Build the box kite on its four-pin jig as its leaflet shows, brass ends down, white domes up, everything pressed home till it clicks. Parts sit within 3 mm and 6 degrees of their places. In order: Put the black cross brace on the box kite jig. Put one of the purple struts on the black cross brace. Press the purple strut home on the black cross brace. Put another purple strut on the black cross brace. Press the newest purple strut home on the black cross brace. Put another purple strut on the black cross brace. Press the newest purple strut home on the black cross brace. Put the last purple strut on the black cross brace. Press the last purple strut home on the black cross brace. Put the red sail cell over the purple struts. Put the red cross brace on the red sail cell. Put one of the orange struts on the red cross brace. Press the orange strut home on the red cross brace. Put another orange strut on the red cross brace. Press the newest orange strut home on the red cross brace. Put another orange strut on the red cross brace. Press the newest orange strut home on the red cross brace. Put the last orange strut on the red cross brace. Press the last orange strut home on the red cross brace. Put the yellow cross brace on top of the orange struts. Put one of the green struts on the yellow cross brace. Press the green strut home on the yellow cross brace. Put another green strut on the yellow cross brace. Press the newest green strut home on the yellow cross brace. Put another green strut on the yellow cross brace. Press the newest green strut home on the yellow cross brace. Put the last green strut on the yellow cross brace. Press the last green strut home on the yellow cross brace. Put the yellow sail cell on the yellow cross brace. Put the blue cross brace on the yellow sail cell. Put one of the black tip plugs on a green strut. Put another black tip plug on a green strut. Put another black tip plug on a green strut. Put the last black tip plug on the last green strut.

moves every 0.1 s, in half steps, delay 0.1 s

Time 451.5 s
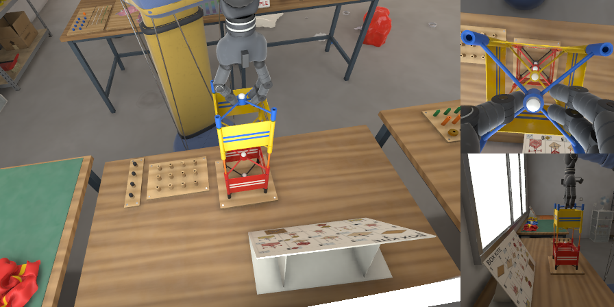C553 R501612381501600500599499516030t500473676i515525677m485525678e400487371

R501500506t500498500i500503500m500503500
R499494504t500498499i500504500m500504500
R499488504
R499472504t500499500
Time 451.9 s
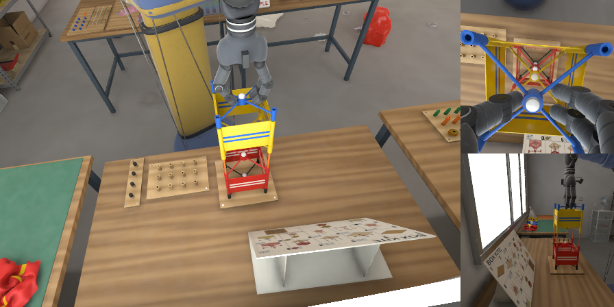C553 R501612381501600501599499516037t500470676i515529677m485529678e400486371

R496454505e487476507
R474444500t500499500i500501500m500502500e463470509
R448444494500500500500t500499500i500502500e435476507
R421464490501500498500t500498501e411492506
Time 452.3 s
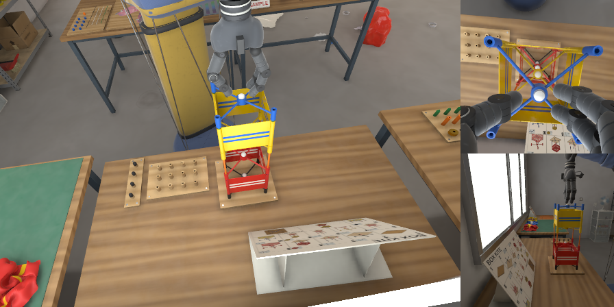C553 R493600380502600500599498516040t500469676i515531678m485531678e391480373

R403488487e397506505
R394500485e393514506
R394502485502500501500e396516509
R399514486e400526510
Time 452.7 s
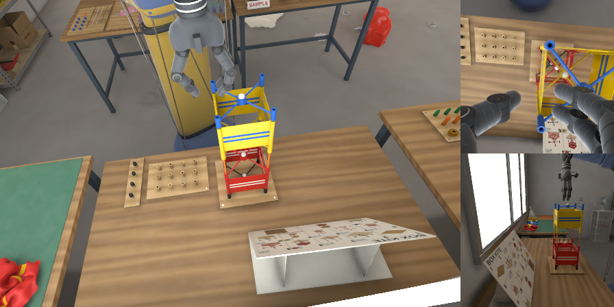C553 R473600377502600501599497516042t500467677i515531678m485531678e368482375

R403528487502502501500e404536511
R411548490e413542510
R419562489e424546509
R428576491500500500500e437556506
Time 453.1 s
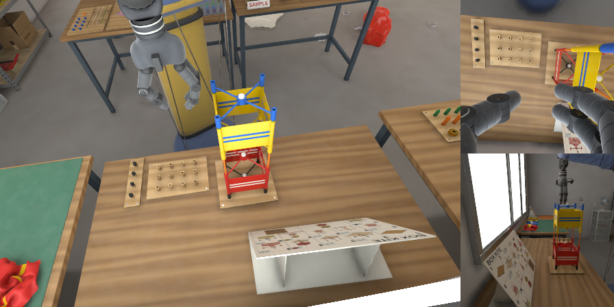C553 R454610373503600502599497515042t500467677i515531678m485531678e350490377

R435582492e442558505
R438584494500500500500e447556506
R438584494e450554509
R437582493e447552512
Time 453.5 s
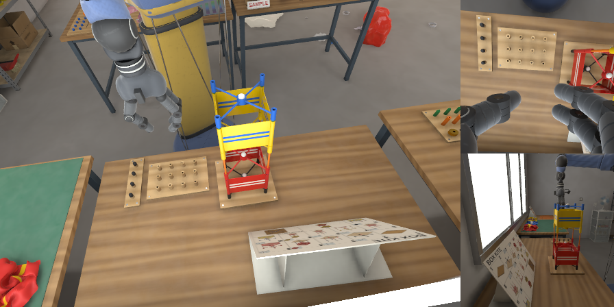C553 R440629371503600503599497515042t500467677i515531678m485531678e338501379

R437584493500500500500e446552513
R437582493e450550514
R437584493501502498500e455550515
R438582491e456546516
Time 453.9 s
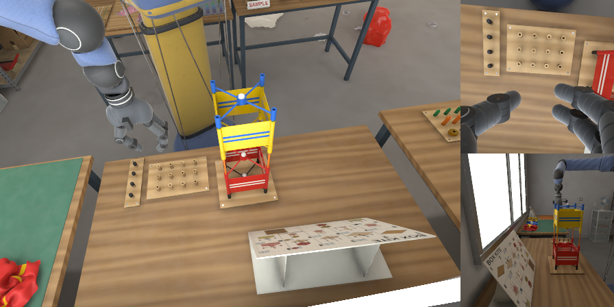C553 R426648369503600504599497514042t500467677i515531678m485531678e329511381

R437584493e455546518
R437584493e461544517
R437584493498500499500e466542517
R438582491e466538517
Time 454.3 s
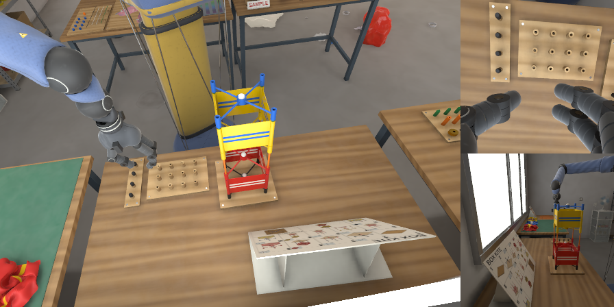C553 R412667366503600504599496514042t500467677i515531678m485531678e322520384

R437582493
R437582493
R438584491
R438580491500502497500e484534510
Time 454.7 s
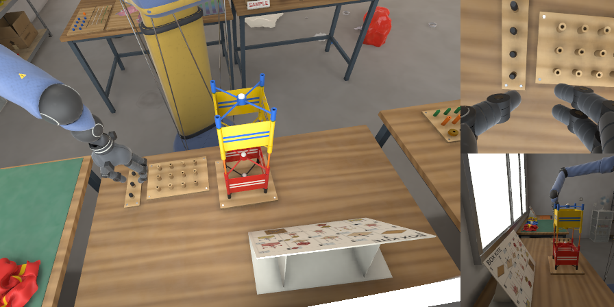C553 R397688364504600505599496514042t500467677i515531678m485531678e317528387

R441576494
R458562495e488534508
R478542498e492536507
R492520501e498524503
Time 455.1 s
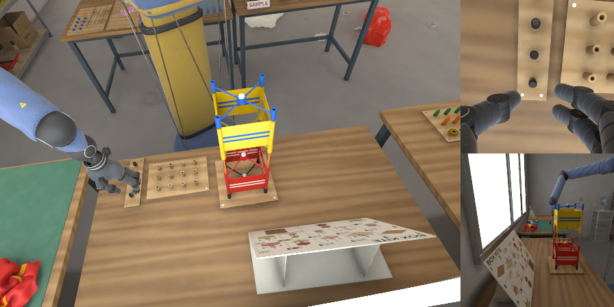C553 R389700362505600505599495513042t500467677i515531678m485531678e315535388

Re499510502
hold
hold
hold
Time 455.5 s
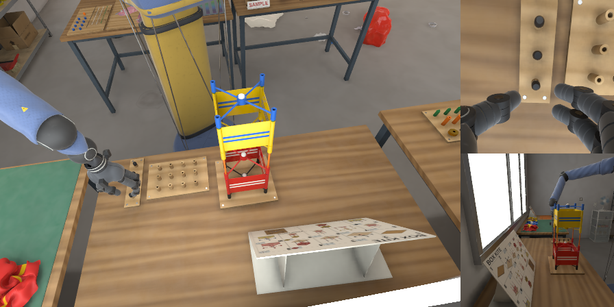C553 R388700362505600505599495513042t500467677i515531678m485531678e314536389

R502498501
hold
hold
hold
R502510501t500505500i500493501m500495500e503520500
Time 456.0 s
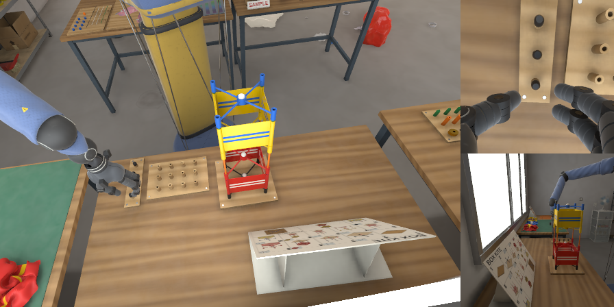C553 R389701362505600505599495513042t500467677i515531678m485531678e315536389

R499526502i500490501e500536503
R498534503t500505500i500496500m500495500e504540501
R500530503t500505500i500495500m500495500e503538502
R502526504t500505500m500495500e503534502
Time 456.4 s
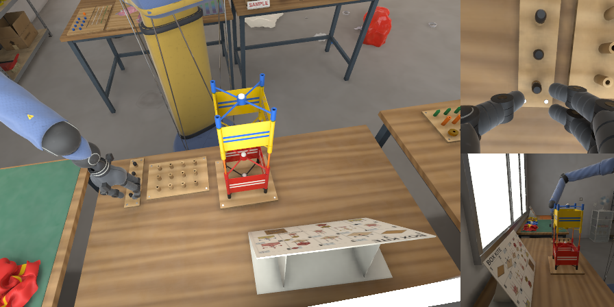C553 R389707362504600505599495513029t500473677i515524678m485526678e315543389

R501522506t500502500i500497500m500499500e504528501
R500512503t500506498i500494498m500496499e502518501
Rt500501500i500499500m500498500
hold
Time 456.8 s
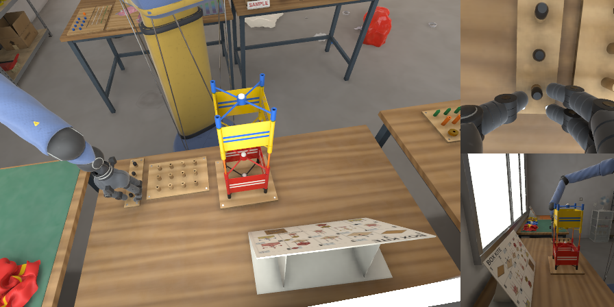C553 R388711362505600505599495513020t500478676i515519677m485522678e315546390

Ri500502501
Rt500503500i500496500m500497500
Rt500505500i500495500m500495500
R503496502i500495500
Rt500504500i500495500m500495500
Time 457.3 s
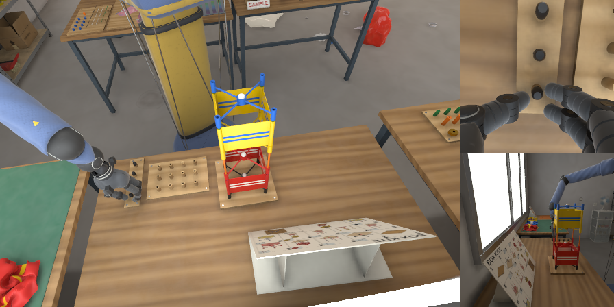C553 R388711362505600505599495513014t500481676i515517678m485518678e315546390

Rt500505500i500495500m500495500
R500498503i500495500m500495500
Rt500499500i500500499m500495500
Ri500500499m500495500
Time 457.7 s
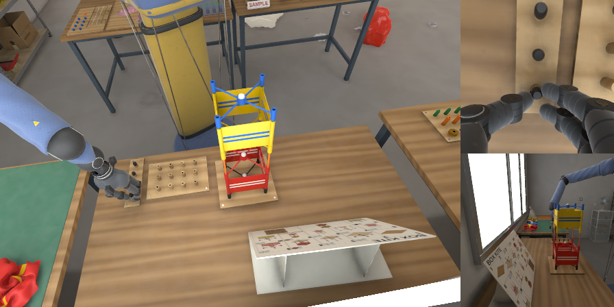C553 R389711362505600504599495513007t500484677i515514679m485512678e315546390

R500494503m500495500
R500476503t500504499i500497499m500499499
R503454502t500509497i500493498m500497498
R519430502t500512496i500490497m500495497
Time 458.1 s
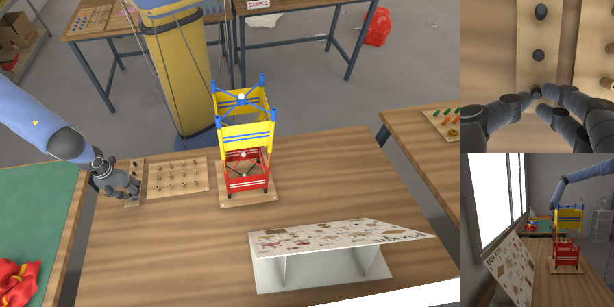C553 R389708362505600504599495513005t500483676i515514678m485508678e313544391

R536414503t500511495i500489496m500495497
R553408504502498501500t500509496m500496498e512468489
R566408504i500487495
R573408502503500500500t500508497
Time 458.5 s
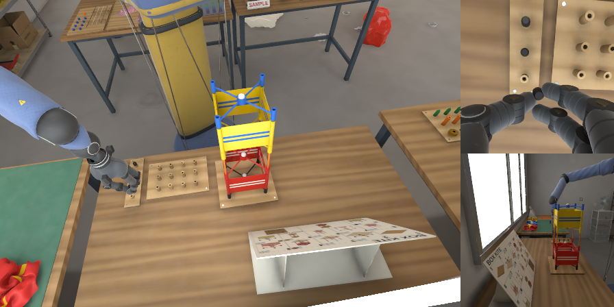C553 R399688362505600504599494514000t500487675i515515678m485503674e313538390

R572408503
R569406504
R569406504e534470476
R572406503503500500500e540466473
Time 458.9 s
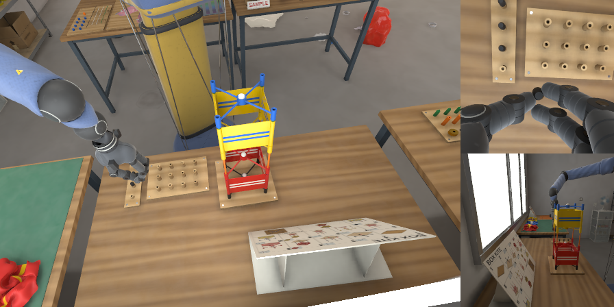C553 R412671363506600505599494513000t500487676i515515678m485503674e317532387

R572406503e537468476
R569408504e539468477
R569408504e541466477
R569408504503500500500
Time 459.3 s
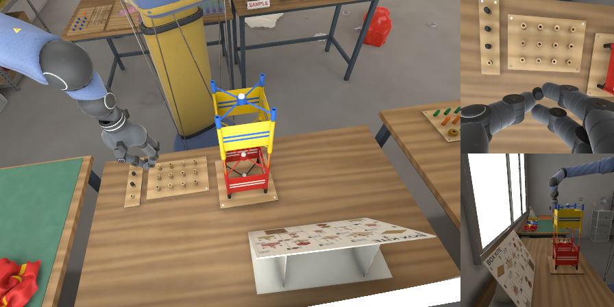C553 R427651363506600506599493513000t500487676i515515678m485503674e326524382

R570406505
R570406502
R570408502e550458479
R569408504e551454481
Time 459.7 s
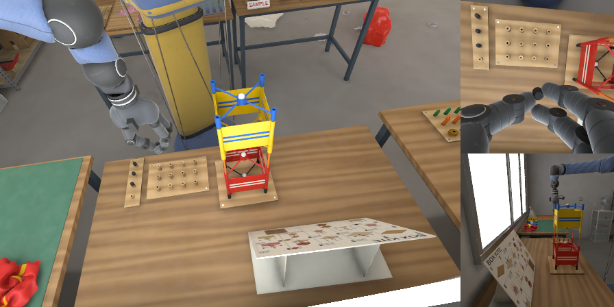C553 R441632363507600507599493513000t500487676i515515678m485503674e336516377

R570406505501500498500e551456484
R570408505
R572408503e558456485
R573416505503500500500e566428491
